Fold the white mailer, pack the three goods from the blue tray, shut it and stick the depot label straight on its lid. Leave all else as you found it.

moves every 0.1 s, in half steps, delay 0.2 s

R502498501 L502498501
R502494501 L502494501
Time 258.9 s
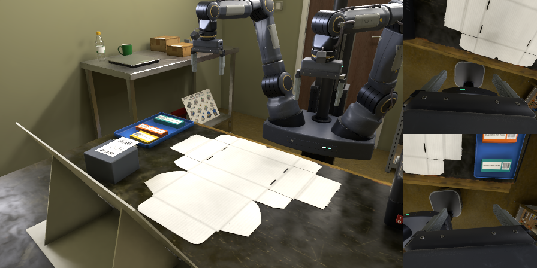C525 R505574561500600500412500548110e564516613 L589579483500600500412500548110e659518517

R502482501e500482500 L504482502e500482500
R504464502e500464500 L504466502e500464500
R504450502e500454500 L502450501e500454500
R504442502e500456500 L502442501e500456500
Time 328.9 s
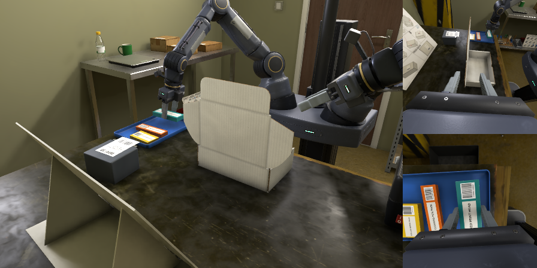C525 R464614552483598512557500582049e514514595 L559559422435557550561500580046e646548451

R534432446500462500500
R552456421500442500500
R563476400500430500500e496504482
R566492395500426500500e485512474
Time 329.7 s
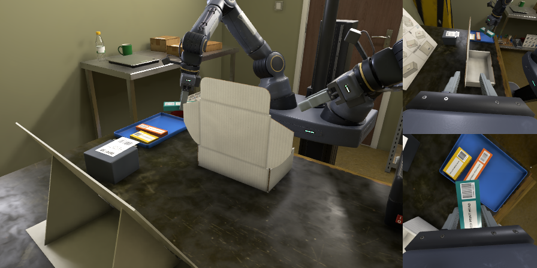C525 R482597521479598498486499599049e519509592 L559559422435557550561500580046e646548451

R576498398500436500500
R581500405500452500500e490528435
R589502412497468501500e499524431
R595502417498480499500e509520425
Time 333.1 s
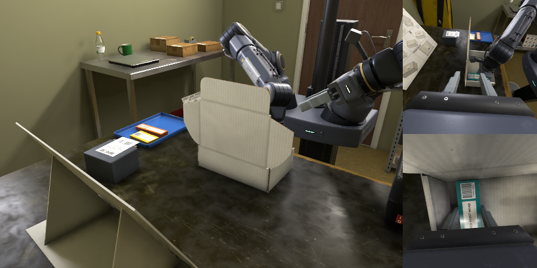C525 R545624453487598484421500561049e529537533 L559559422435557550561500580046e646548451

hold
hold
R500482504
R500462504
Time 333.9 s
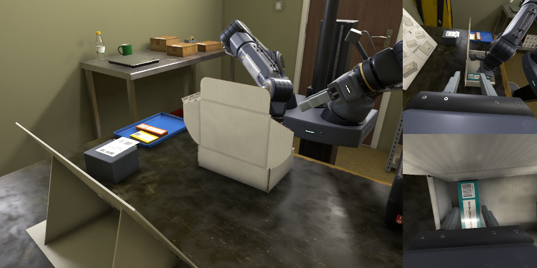C525 R545620454487598484421500561055e530535534 L559559422435557550561500580046e646548451

R465428535500506500500
R432452563500512500500
R408480585500516500500
R402490592500518500500e451470585
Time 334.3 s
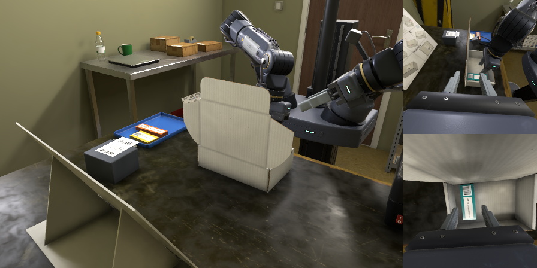C525 R542600456487598484422500562055e529527540 L560559422435557550561500580046e646548451

R406498592500518500500e457478584
R405498592500518500500e465480581
R401498590501524498500e474480577
R397498589501534498500e481482569
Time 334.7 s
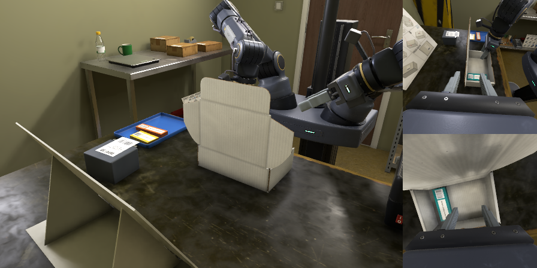C525 R523597474485598485430500571055e520520558 L559559422435557550561500580046e646548451

R397498585502546501500e489486558
R397498581502556501500e493490546
R394500581500566500500e493494537
R394500581500568500500e493498530
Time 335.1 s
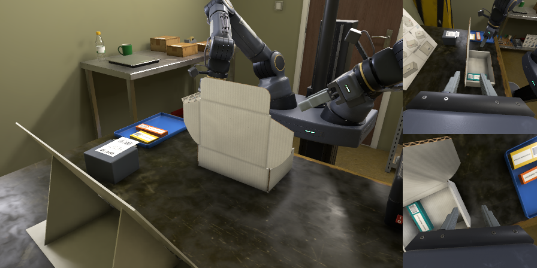C525 R502597493482598489449500586055e516515574 L559559422435557550561500580046e646548451

R392500580500568500500e490504522
R393500579500568500500e487508516
R393500579501568503500e483514511
R395502580502566501500
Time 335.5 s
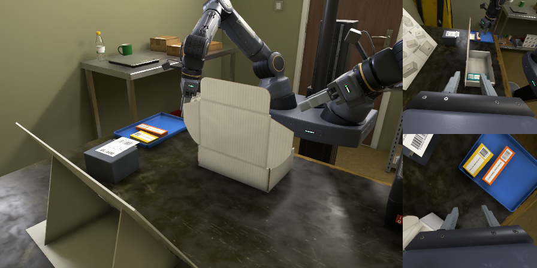C525 R480597510480598499494500600055e515514581 L559559422435557550561500580046e646548451

R400512575500562500500
R411528568499556502500
R442554544501538503500
R475574521502518501500
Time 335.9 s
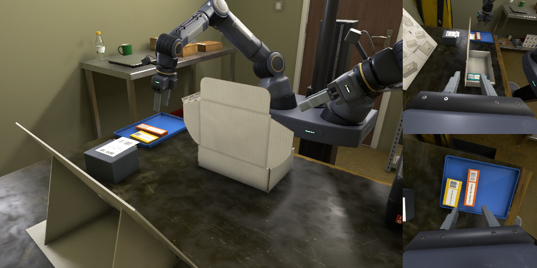C525 R458598526482598508541500591055e511518583 L559559422435557550561500580046e646548451

R494560506
R501524503
hold
hold
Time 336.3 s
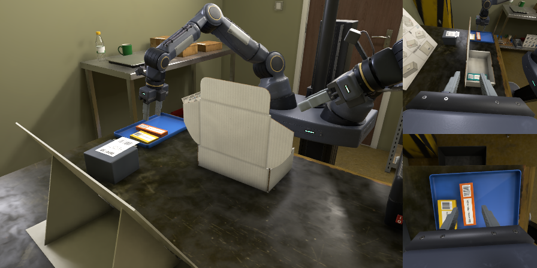C525 R450611532483598512557499582055e507524581 L559559422435557550561500580046e646548451

hold
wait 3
R503498499
hold
hold
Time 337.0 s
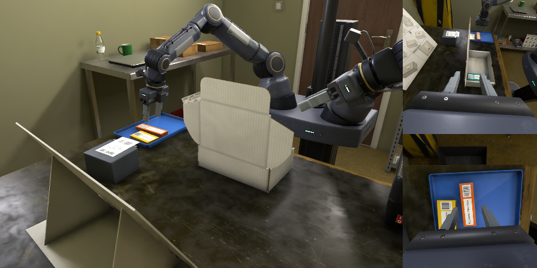C525 R450611532483598512557500582055e507524581 L559559422435557550561500580046e646548451

hold
R503524499
R504550497500498500500
R503556499e481528492
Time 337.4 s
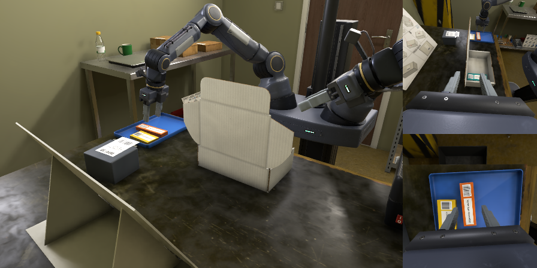C525 R450611532483598512557500582055e507524581 L559559422435557550561500580046e646548451

R500544500
R502530501
R502520501497500501479
R502510501
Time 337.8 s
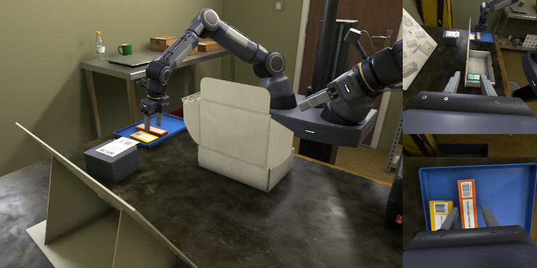C525 R450622531483598512556499583055e504529580 L559559422435557550561500580046e646548451

R501504503500500500500
hold
hold
hold
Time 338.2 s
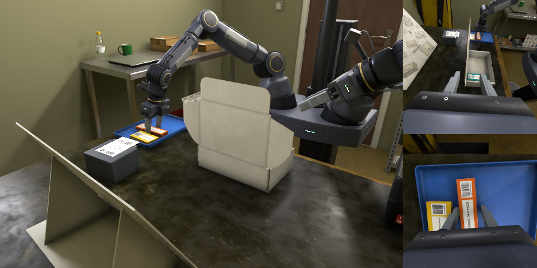C525 R451624531483598512556500583051e503530579 L559559422435557550561500580046e646548451

R502496501
R502484501500500500493
R502468501500500500504
R502440501
R504416502
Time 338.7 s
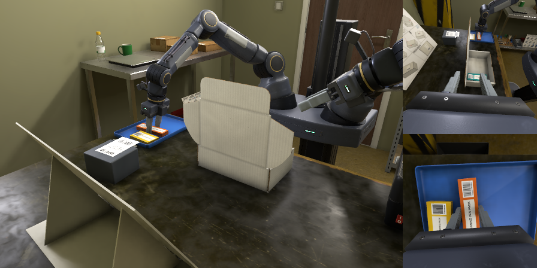C525 R451623531483598512556500583038e503529579 L559559422435557550561500580046e646548451

R511404497500492500500
R524406486500482500500
R551424464500460500500e526468512
R580450446500438500500e526472512
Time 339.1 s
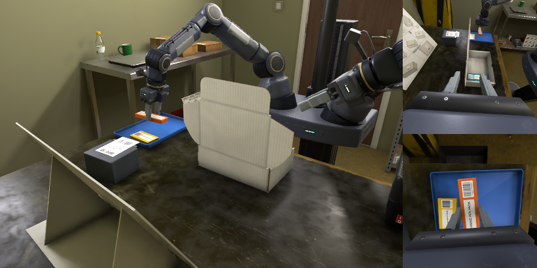C525 R451608531483598511554500584039e507523582 L559559422435557550561500580046e646548451

R600476434500422500500e521476507
R608490427500414500500e516482500
R608498427500412500500e509492491
R612500424501414498500e504500484
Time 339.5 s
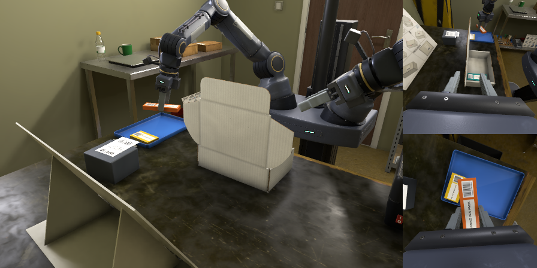C525 R466597520479598503516500599039e513516584 L559559422435557550561500580046e646548451

R610500423501420498500e500504475
R608500422498428499500e499510465
R608502420498444499500e502514451
R607502417500462500500e506518435
